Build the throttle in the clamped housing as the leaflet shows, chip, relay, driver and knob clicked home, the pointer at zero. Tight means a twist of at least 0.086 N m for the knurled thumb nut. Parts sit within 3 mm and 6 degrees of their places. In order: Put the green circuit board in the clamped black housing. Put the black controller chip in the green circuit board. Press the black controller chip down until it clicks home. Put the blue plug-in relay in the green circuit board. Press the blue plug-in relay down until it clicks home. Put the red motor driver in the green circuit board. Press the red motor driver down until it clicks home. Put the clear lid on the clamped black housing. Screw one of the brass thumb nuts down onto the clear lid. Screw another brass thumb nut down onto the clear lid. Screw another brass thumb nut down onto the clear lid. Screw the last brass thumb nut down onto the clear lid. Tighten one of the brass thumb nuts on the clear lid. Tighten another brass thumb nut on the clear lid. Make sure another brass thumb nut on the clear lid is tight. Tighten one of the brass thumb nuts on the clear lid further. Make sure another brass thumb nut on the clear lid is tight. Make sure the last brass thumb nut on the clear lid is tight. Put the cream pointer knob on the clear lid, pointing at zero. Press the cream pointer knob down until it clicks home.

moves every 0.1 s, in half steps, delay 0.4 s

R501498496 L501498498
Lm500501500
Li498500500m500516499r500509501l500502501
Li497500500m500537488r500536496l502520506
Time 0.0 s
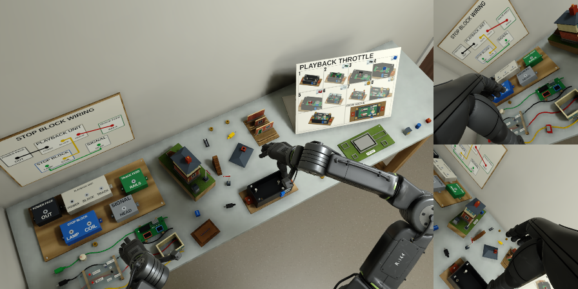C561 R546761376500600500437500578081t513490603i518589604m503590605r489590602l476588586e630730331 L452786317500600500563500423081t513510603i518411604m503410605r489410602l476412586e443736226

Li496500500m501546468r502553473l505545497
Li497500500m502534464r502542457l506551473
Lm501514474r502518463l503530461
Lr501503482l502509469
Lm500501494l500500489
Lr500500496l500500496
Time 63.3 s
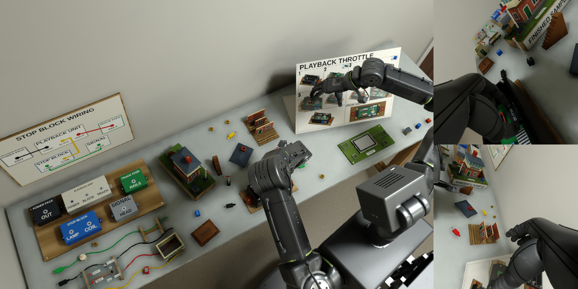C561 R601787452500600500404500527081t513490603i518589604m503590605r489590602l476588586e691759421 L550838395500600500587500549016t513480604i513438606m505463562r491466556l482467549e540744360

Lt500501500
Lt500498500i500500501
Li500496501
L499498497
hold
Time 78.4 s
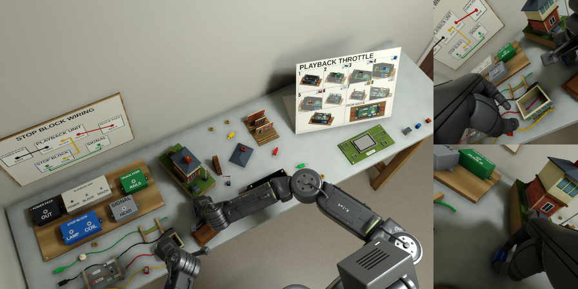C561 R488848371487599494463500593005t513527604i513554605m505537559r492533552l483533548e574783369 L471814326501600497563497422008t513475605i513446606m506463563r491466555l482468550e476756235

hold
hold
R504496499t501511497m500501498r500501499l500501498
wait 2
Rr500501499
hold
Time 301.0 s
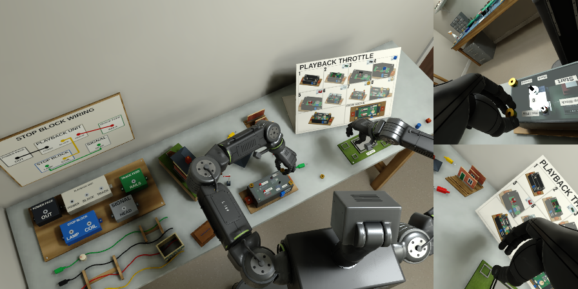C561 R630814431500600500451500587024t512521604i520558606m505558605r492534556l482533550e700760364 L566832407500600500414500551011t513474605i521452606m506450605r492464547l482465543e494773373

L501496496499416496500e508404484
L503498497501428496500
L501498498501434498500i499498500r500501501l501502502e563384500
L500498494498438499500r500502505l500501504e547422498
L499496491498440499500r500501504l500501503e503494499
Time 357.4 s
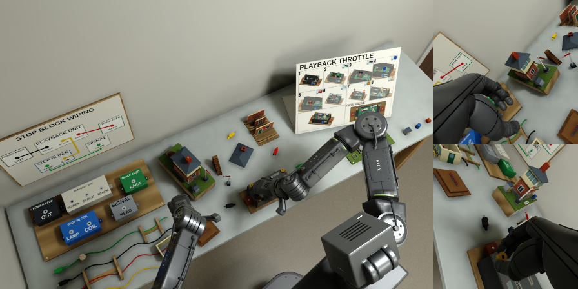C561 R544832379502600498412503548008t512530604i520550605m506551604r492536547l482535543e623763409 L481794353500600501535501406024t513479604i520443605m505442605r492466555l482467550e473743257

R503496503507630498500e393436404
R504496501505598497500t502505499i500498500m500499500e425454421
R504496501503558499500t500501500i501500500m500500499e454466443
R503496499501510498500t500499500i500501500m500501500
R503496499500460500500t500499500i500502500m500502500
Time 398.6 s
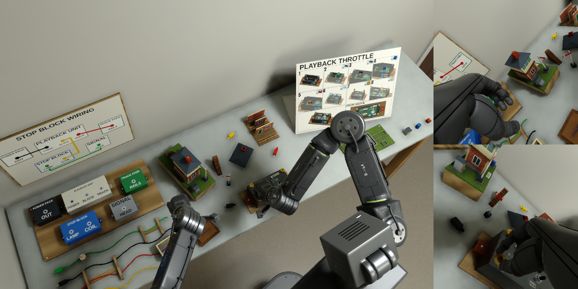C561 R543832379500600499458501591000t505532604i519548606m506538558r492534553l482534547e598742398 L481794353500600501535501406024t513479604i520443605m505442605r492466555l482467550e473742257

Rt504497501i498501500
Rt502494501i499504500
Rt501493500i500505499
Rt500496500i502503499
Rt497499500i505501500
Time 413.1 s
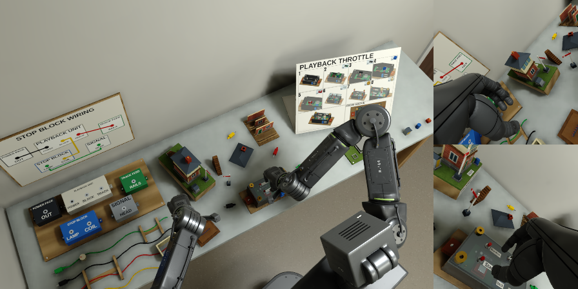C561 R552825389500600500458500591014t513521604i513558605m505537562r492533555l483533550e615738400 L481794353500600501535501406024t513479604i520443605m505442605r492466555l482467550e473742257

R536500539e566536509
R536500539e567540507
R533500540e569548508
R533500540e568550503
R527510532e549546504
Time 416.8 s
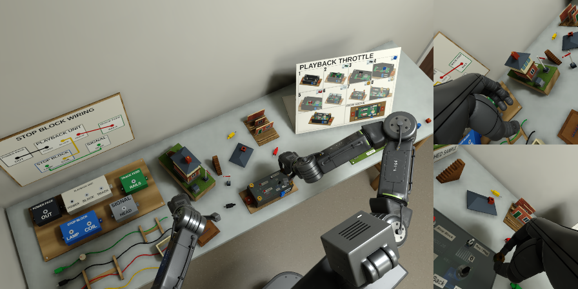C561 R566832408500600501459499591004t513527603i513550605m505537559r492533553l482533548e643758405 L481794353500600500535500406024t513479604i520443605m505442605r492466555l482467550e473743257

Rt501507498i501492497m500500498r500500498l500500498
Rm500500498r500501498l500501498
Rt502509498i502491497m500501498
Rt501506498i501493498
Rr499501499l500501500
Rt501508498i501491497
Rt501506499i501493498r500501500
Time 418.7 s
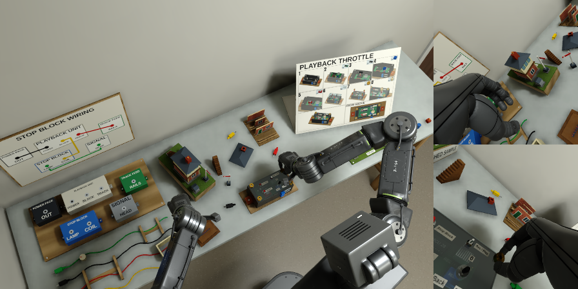C561 R566832408500600501459499591006t512526604i514551605m505538554r492535548l482535544e644758405 L481794353500600500535501406024t513479604i520443605m505442605r492466555l482467550e473743257

Rt498508500i503493499l500500501
Rt507513499i496488497m500500501r500500501l500500501
Rt513516497i492483494
Rt515510498i494487495
Ri494488495m500500501
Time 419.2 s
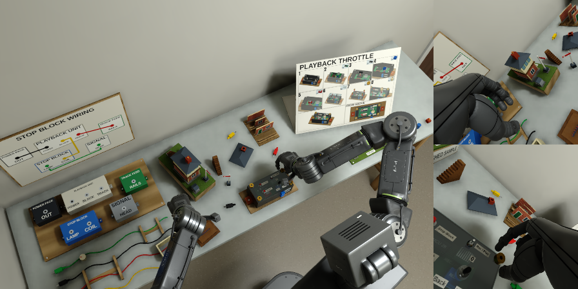C561 R566832408500600501459499591005t501527604i525550605m505538557r492534551l482534546e643758405 L481794353500600501535501406024t513479604i520443605m505442605r492466555l482467550e473743257

Rt513510497i494487494l500500501
Rt512512496r500500501
Ri497486493
Rt511516494
Rt511516493i497485492
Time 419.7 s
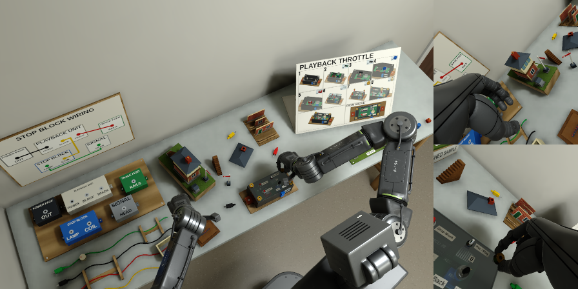C561 R566832408500600501459499591000t507530605i521547606m505538558r492534552l482534547e644758405 L481794353500600501535501406024t513479604i520443605m505442605r492466555l482467550e473743257

Rt511517493i497484492
Rt510517493
Rt501498500i497502500
Rt499495500i492506501
Rt499494500i493507500
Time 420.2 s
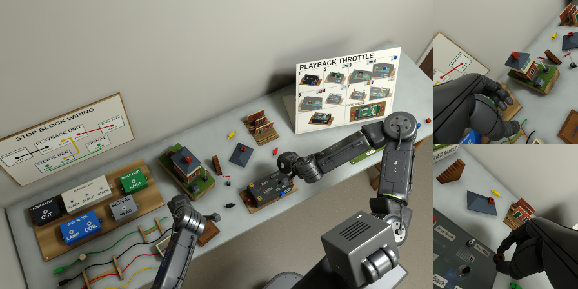C561 R566832408500600501459499591002t510529604i517549605m505538559r492534553l482534548e644758405 L481794353500600501535501406024t513479604i520443605m505442605r492466555l482467550e473743257

Rt498496500i499503500
Rt495499500i504500500
Rt492503500i507497500
Rt492505500i507495500
Rt497506500i504495500
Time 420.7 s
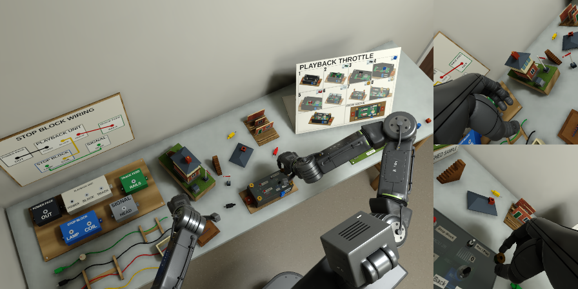C561 R566832408500600501459499591009t509524604i516553605m505538559r492534553l482534548e643758405 L481794353500600501535500406024t513479604i520443605m505442605r492466555l482467550e473743257

Rt505510499i498491498
Rt512515498i494485495
Rt513516496i493483493
Rt514510498i494487495
Ri496488495
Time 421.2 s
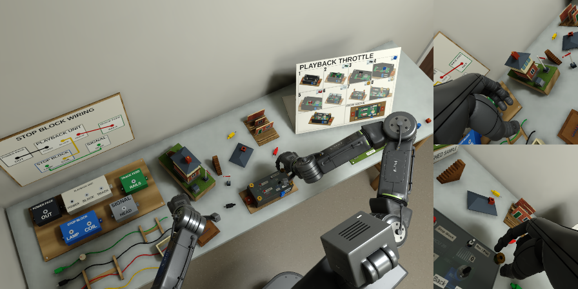C561 R566832408500600501459499591002t501529604i524549605m505538559r492534553l482534548e643758405 L481794353500600501535501406024t513479604i520443605m505442605r492466555l482467550e473743257

Ri498489495
Ri497488495
Rt513509497
hold
Rt513510497
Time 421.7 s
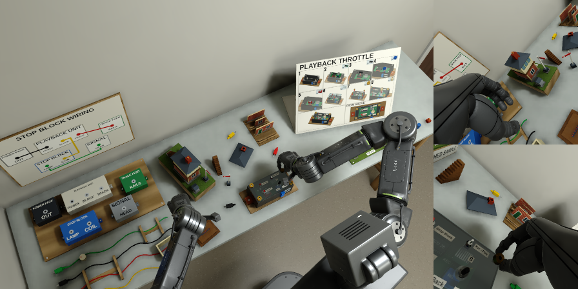C561 R566832408500600501459499591000t505533604i521547606m505538559r492534553l482534548e644758405 L481794353500600500535500406024t513479604i520443605m505442605r492466555l482467550e473743257

Ri497487494
hold
Rt507511497i498487494
Rt501502500i502496498
Rt496494500i505503499
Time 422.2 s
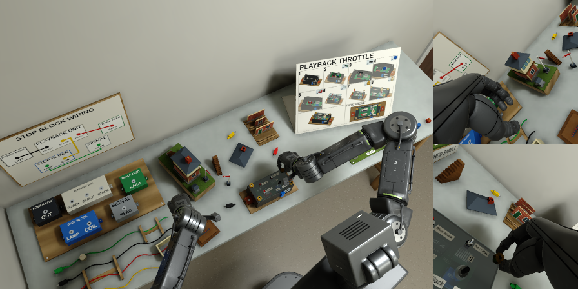C561 R566832408500600501459499591000t506532604i520548606m505538559r492534553l482534548e644758405 L481794353500600500535500406024t513479604i520443605m505442605r492466555l482467550e473743257

Ri503504500
Rt501493500i499505500
Rt506494500i494505500
Rt509495500i491503500
Rt499500500i501500500
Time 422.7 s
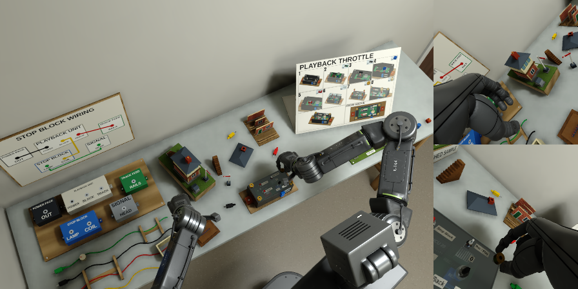C561 R566832408500600501459499591001t503530604i522549605m505538559r492534553l482534548e644758405 L481794353500600500535500406024t513479604i520443605m505442605r492466555l482467550e473743257

Rt501500500i499500500m500499502r500500501
Rt504500500i497501500m500499503r500500502l500500501
Rm500499503
hold
R501498496r500499501
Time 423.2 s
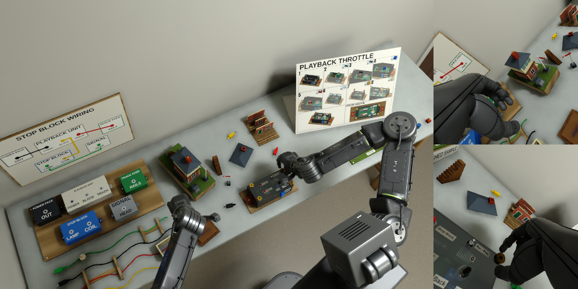C561 R566832408500600501459499591011t508523604i517555605m505538559r492534553l482534548e643758405 L481794353500600501535501406024t513479604i520443605m505442605r492466555l482467550e473743257

R503498497498498499500i499500500l500499501
Rl501499501
hold
hold
hold
Rt500504500i500496500
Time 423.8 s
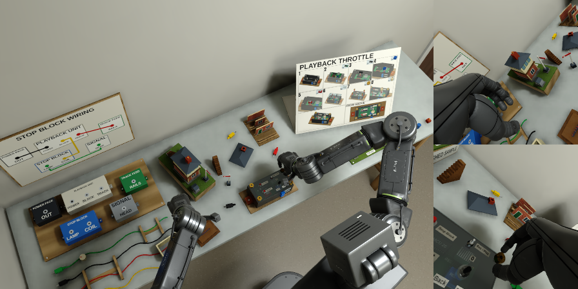C561 R566832407500600500459500591010t512523604i513556605m505537562r492534556l482534549e644758405 L481794353500600501535501406024t513479604i520443605m505442605r492466555l482467550e473743257

hold
Ri500496500
Rt500503500i500496500
Ri500501500
Ri501496499
Rt501506498i501491497m500500498r500500498l500500499
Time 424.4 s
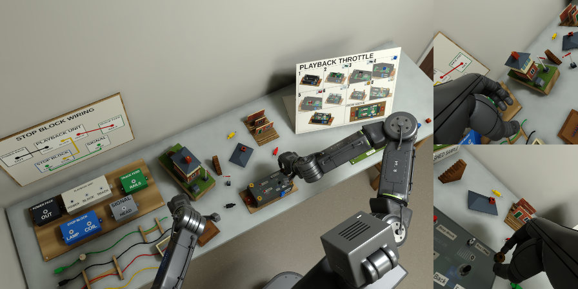C561 R566832407500600500458500591006t512526604i513553605m505537562r492533556l482533550e644758405 L481794353500600501535501406024t513479604i520443605m505442605r492466555l482467550e473743257

Rt501508497i501489496m500500497l500500498
Rt501509497i501489496r500500497
Rt502509497m500500497l500500498
Rt502510497i502490497r500500498l500500498
Ri502489497m500500497r500500498
Rt502512497i502487496r500500498l501501498
Rt502513496i502485495m500500497r500500498
Rt502515495i503484494r500500498l500500498
Ri503483493m500500498r500500498l500500498
Rt503515494m500501498r500501498
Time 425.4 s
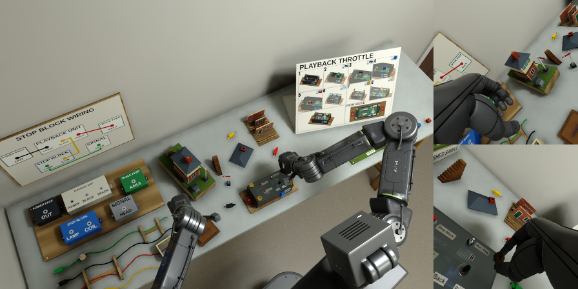C561 R567832407500600500458500591003t512528604i513551605m505537557r492533551l482533546e644758405 L481794353500600500535500406024t513479604i520443605m505442605r492466555l482467550e473743257

Rl500501499
hold
hold
Rr499501499
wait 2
Rt502513496i502488496m500500501r500500501l500500501
Rt500498500i500502500m500500502r500499502
Rt499495500i501505500l500499502
Rt496497500i504503500m500500502r500499502
Rt492500500i508499500m500500502r500500502
Rt490504500i509496500l501500501
Rt493506500i507494500r500500501l501500501
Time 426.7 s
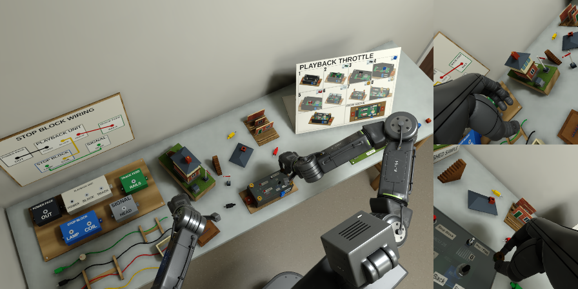C561 R567832407500600500458500591004t512528604i513551605m505538554r491534548l482535544e644758405 L481794353500600500535500406024t513479604i520443605m505442605r492466555l482467550e473743257

Rt500508499i501492498m500500501r500500501
Rt509513498i495487496r500500501l500500501
Rt513516496i492483493m500500501
Rt515509498i494486495r500500501
Rt514509497i499488496m500500501
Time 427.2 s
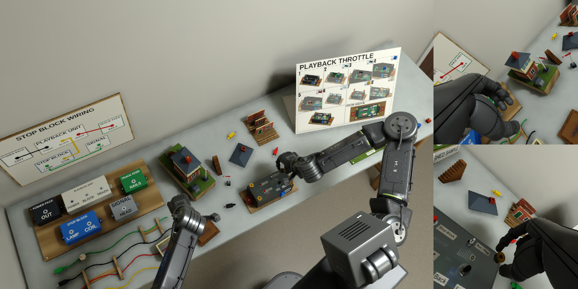C561 R566832407500600500458500591003t502528604i523551605m505538556r491534551l482534546e644758405 L481794353500600501535501406024t513479604i520443605m505442605r492466555l482467550e473743257

Ri503491497
Rt512511496i499486495
Rt511512495i498484493
Rt511513495i498483493
Rt511513494i498482492
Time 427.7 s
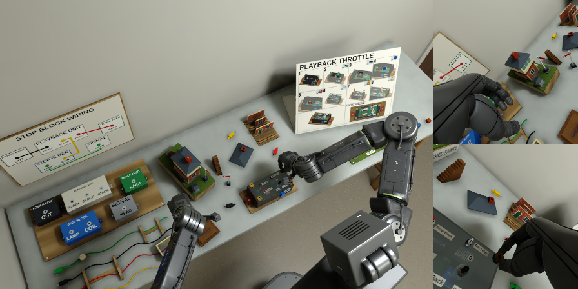C561 R567832408500600500458500591000t507533604i518550606m505538558r492534552l482534547e644758405 L481794353500600500535500406024t513479604i520443605m505442605r492466555l482467550e473743257

Rt511514493l501500501
Ri502486494
Rt501495501i502502500
Rt500492501i503505500
Rt500491501i503505500
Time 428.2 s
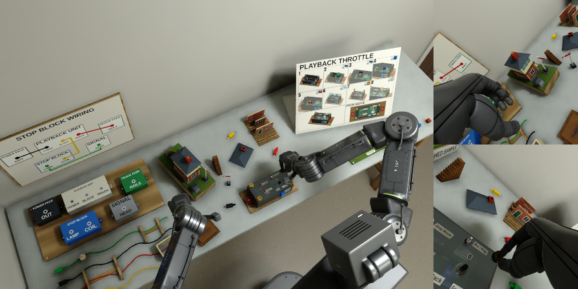C561 R567832408500600500459500591000t509534603i513548605m505538558r492534552l482534547e644758405 L481794353500600500535500406024t513479604i520443605m505442605r492466555l482467550e473743257

Rt499495501i503502500
Rt496499500i505499500
Rt494503500i507497500
Rt493505500i506496500
Rt498506500i502494499
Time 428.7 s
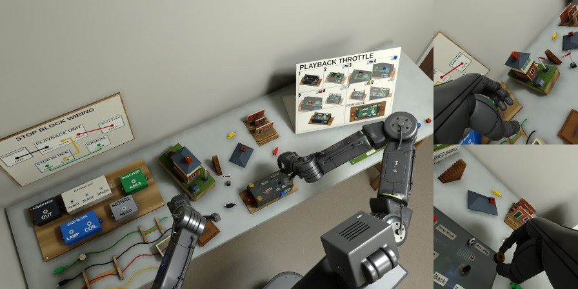C561 R567832407500600500458500591006t508527603i516553605m505538558r492534553l483534547e644758405 L481794353500600501535501406024t513479604i520443605m505442605r492466555l482467550e473743257

Rt506511499i497489498
Rt512515497i493484495
Rt513515496i493482493
Rt514509498i495487495
Ri497488495
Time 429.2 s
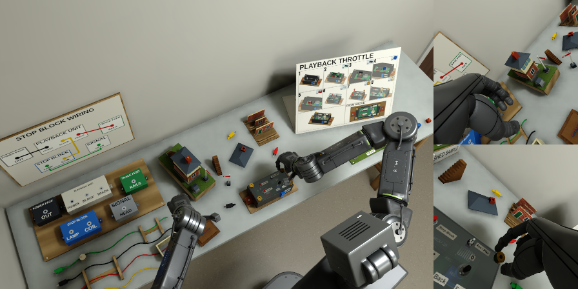C561 R566832407500600500458500591000t502531604i524549605m505538558r492534553l483534547e644758405 L481794353500600501535500406024t513479604i520443605m505442605r492466555l482467550e473743257

hold
hold
Rt512509497
hold
hold
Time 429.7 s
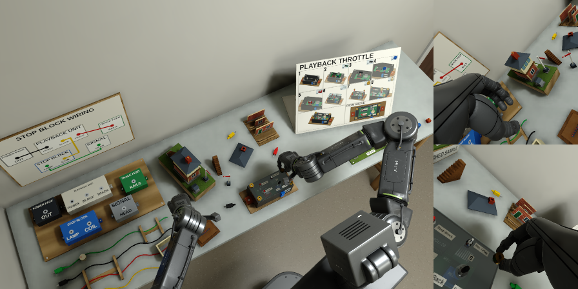C561 R567832408500600500458500591000t506533604i519549606m505538558r492534553l483534547e644758405 L481794353500600500535500406024t513479604i520443605m505442605r492466555l482467550e473743257

Rt512510497
hold
Rt506510497i499487495
Rt498502499i502496498
Rt494497500i504500499
Rt496495500i502502499
Rt501493500i498503499
Rt507494500i494504500
Rt509495500i491504500
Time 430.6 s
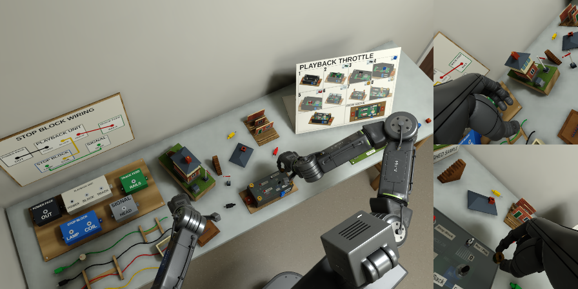C561 R567832408500600500458500591000t504533603i522549606m505538558r492534553l483534547e644758405 L481794353500600500535500406024t513479604i520443605m505442605r492466555l482467550e473743257

Rt499501500i501500500
Rt502499501i498500500m500499502r500500501
Rt504498501i497500500m500499504r500500502l500499502
hold
R501492498t503495500i497504500r500500502
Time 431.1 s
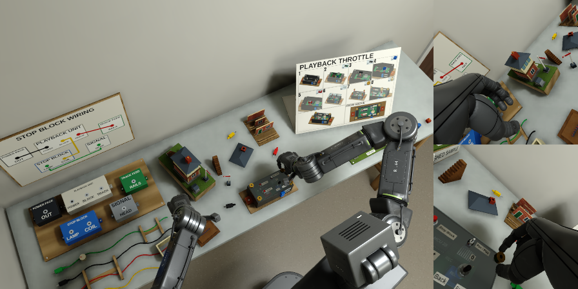C561 R566832407500600500458500591008t509525604i516554605m505538558r492534553l483534547e644758405 L481794353500600501535501406024t513479604i520443605m505442605r492466555l482467550e473743257

R501480498l500500501
R501468498
R501462498
R501466496500492500500
R504478493500478500500
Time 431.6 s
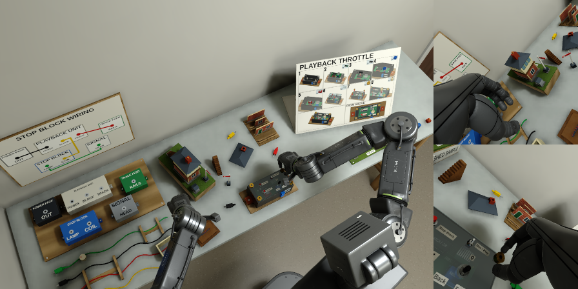C561 R566831407500600500458500591012t512522604i513556605m505537562r492534555l482533549e644758405 L481794353500600501535500406024t513479604i520443605m505442605r492466555l482467550e473743257

R505490491500464500500e541522490
R506496489502456501500e552534490
R506498489501452503500e555540486
R508498490499452502500e552540483
R508500490500454500500e543538485
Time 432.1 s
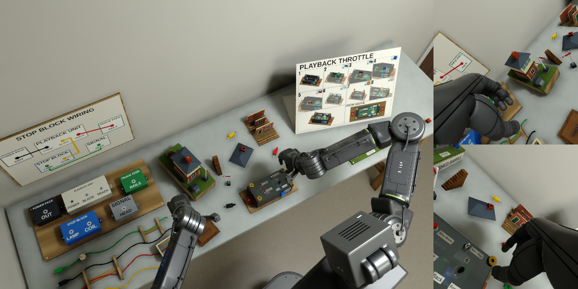C561 R567825407500600500452500588015t512520604i513558605m505537562r492534556l482533550e647756403 L481794353500600501535501406024t513479604i520443605m505442605r492466555l482467550e473743257

R506500489500454500500e539532485
R506500489500452500500e532526485
R506498489499452502500e535524484
R506498489499452502500
R508498490500454500500
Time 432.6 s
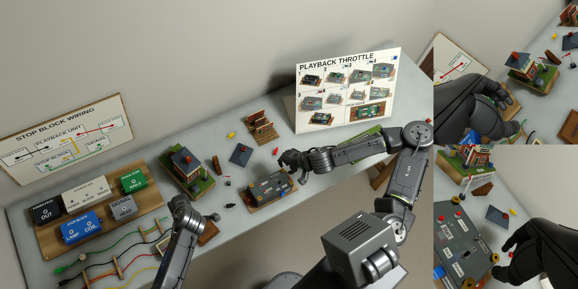C561 R568825405500600500425500567015t512520604i513558605m505537562r492534556l482533550e658764400 L481794353500600501535501406024t513479604i520443605m505442605r492466555l482467550e473742257

R508500490500454500500
R506498487500452500500
R506498487500452500500
R504498489501452503500
R506498489501452503500
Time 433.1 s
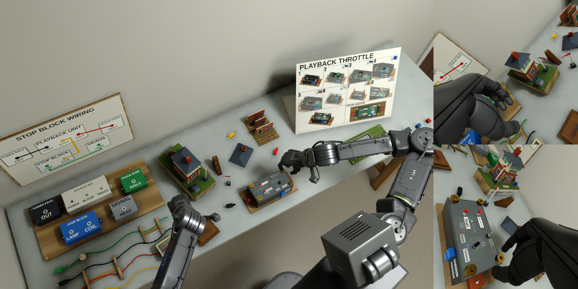C561 R569825403500600500407500537015t512520604i513558605m505537562r492534556l482533550e664768397 L481794353500600501535500406024t513479604i520443605m505442605r492466555l482467550e473742257

R506498489500452500500
R506498489500452500500
R504500489500452500500
R506500489500452500500
R506498487500452500500
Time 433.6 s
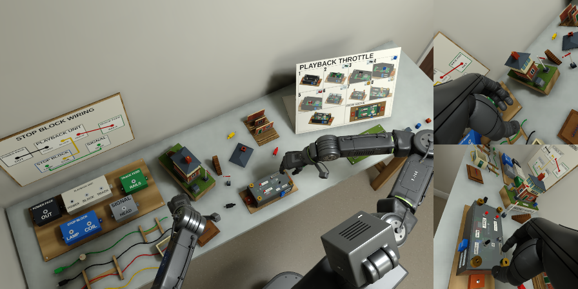C561 R570825401500600500400500503015t512520604i513558605m505537562r492534556l482533550e667769396 L481794353500600501535501406024t513479604i520443605m505442605r492466555l482467550e473742257

R506498487500452500500
R506498487500452500500
R506500487500452500500e479490512
R506500489500454500500
R506498489500454500500
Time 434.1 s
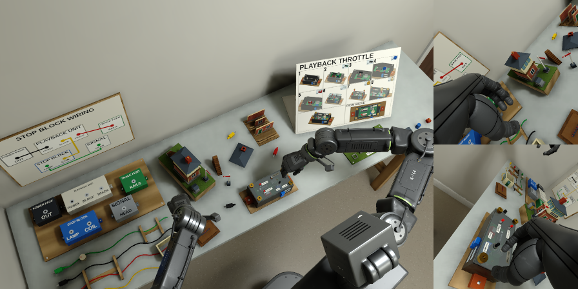C561 R571825399500600500404500472015t512520604i513558605m505537562r492534556l482533550e665769397 L481794353500600501535500406024t513479604i520443605m505442605r492466555l482467550e473742257

R506498489500452500500
R506498489500452500500
R504498489500452500500
R503508490500462500500
R502526492500476500500
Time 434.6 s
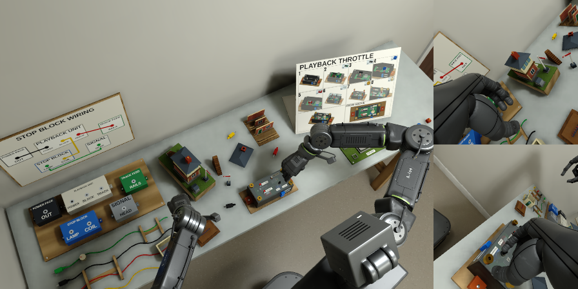C561 R572825397500600500419500441015t512520604i513558605m505537562r492534556l482533550e661768399 L481794353500600500535500406024t513479604i520443605m505442605r492466555l482467550e473743257

R504536495
R503536497
R503526499
R501514498
hold
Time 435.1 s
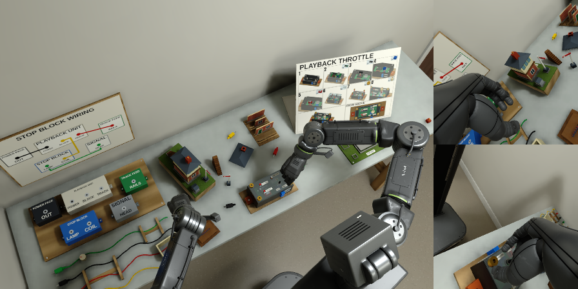C561 R572827395500600500441500419015t512520604i513558605m505537562r492534556l482533550e655768402 L481794353500600501535501406024t513479604i520443605m505442605r492466555l482467550e473743257

hold
hold
hold
hold
R500498500
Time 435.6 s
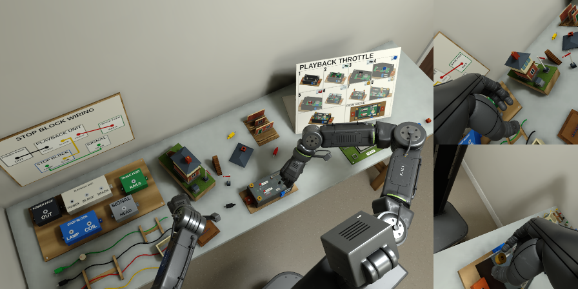C561 R573832395500600500442500419015t512520604i513558605m505537562r492534556l482533550e654770403 L481794353500600501535501406024t513479604i520443605m505442605r492466555l482467550e473743257

R500498500502500501500
R500498500
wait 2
Rt500503500i500498500
Rt500505500i500496500
Ri500496500
Rt500504500i500495500
Rt500504500i500495500
Rt500504500i500495500
Rt500504500i500500499
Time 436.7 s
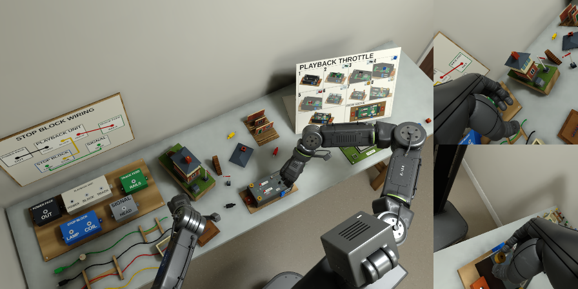C561 R573832395500600500442500419011t512523604i513556605m505537562r492534556l482533550e654770403 L481794353500600501535500406024t513479604i520443605m505442605r492466555l482467550e473743257

Rt501502500i501496499
Rt501508497i502489497m500500499r500500498l500500499
Rt502515494i503482494m500500497l500500498
Rt502516493i503481492r500500497
Rt502516494i503481493m500500497l501500498
Rm500500497r500500498l501500498
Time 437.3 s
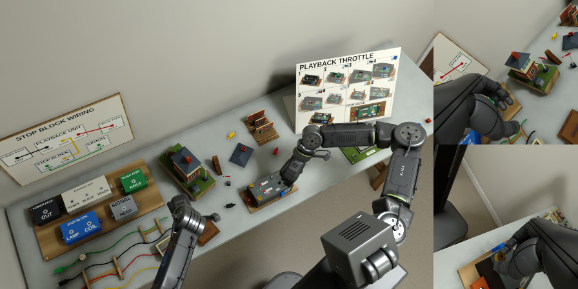C561 R573832395500600500442500419004t513528605i513553606m505537562r492534556l482533550e654770403 L481794353500600501535501406024t513479604i520443605m505442605r492466555l482467550e473743257

Rr500500498
Rm500500497r500500498l500500498
hold
Rm500500498r500500498l500500498
Rm500500498r500500498
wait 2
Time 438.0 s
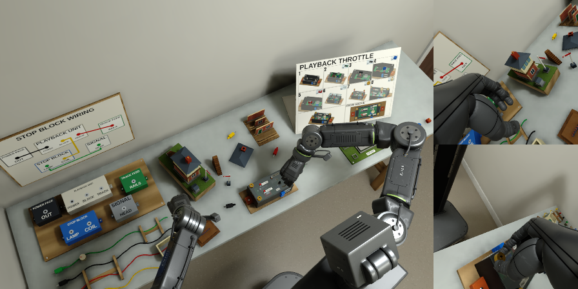C561 R572832395500600500442500419003t513529604i514551606m506537557r492534551l483533546e654770403 L481794353500600501535501406024t513479604i520443605m505442605r492466555l482467550e473743257

hold
Rm500501499r500501499l500501499
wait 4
Rt501510497i501490497m500500501r500500501l500500501
Rt500496500i501504500m500500502r500500502
Rt499495500l500499502
Rt495497500i505502500m500500502r500499502
Rt491501500i508499500m500500502r500499502l501500502
Rt490505500i509496500
Rt494507500i506494500m500500502r500500501
Rt502509499i500491498r500500501
